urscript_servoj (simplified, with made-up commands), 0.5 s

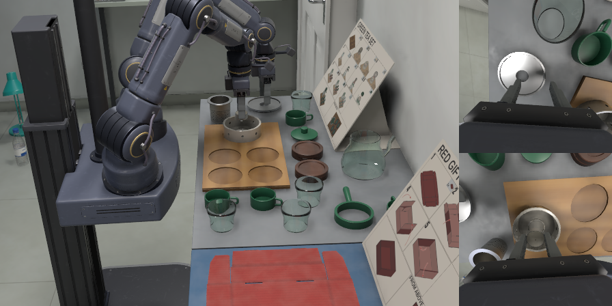R joints -45 47 5 90 -20 59 61, 369 120 87, 0 0 -100, 0 -100 0, 36. L joints 8 27 -3 100 -24 52 10, 459 304 52, 0 0 -100, 9 -100 0, 59. Torso joints 442. Base. Camera 264 -1587 871, 3 88 -48, 100 -6 -3
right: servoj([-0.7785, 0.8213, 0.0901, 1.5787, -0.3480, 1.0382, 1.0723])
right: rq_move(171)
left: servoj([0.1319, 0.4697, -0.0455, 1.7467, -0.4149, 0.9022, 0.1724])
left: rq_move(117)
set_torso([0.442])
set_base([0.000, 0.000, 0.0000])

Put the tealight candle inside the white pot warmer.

right: servoj([-0.7771, 0.8180, 0.0890, 1.5872, -0.3489, 1.0328, 1.0719])
right: rq_move(184)
left: servoj([0.1300, 0.4702, -0.0449, 1.7449, -0.4144, 0.9041, 0.1741])
set_base([0.000, 0.000, -0.0001])
